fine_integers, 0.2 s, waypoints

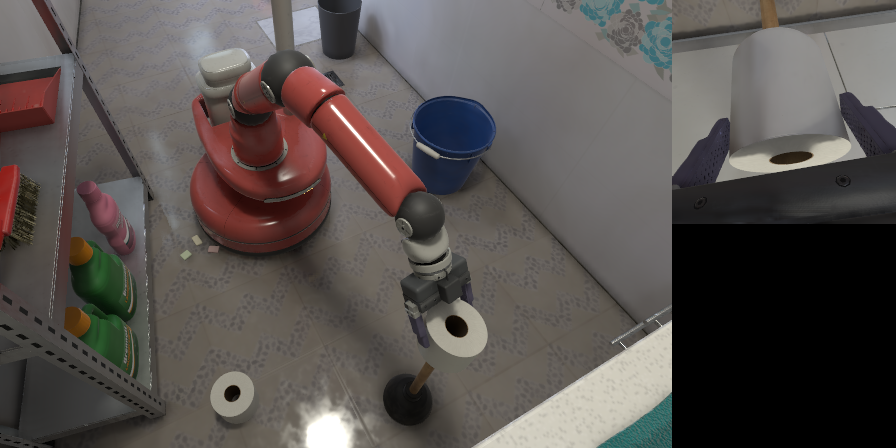R 797 95 522, 54 7 -84, -13 99 0, 97. Camera 956 -221 1245, -50 27 -82, 46 89 1
79659,9478,52175,-1614,25584,460,9713

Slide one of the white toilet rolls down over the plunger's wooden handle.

79641,9453,51171,-1593,25526,520,9377
